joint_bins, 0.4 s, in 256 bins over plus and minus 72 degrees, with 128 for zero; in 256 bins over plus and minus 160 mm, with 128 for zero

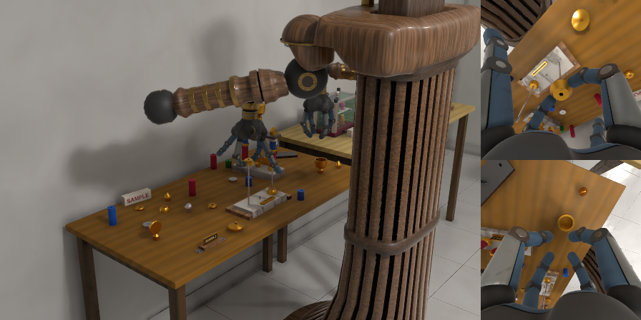R joints 89 69 -99 129 68 -97 -111, 471 -415 912, 0 0 -100, -88 47 0, 50, tips 0 -35 179, 34 0 179, 0 34 179, -34 0 179. L joints 40 78 -104 134 71 -90 11, 444 80 921, 2 3 -100, -9 100 2, 40, tips 0 31 163, 132 0 169, 0 -28 162, -138 0 165. Torso joints 354. Base. Camera -878 1619 1713, 62 -70 -36, -75 -66 -1

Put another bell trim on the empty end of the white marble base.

128 128 128 128 128 128 128 65 128 128 128 128 128 128 128 128 128 128 128 128 128 126 122 125 123 131 127 33 128 128 128 128 128 128 128 128 128 128 128 128 127 128 128 128
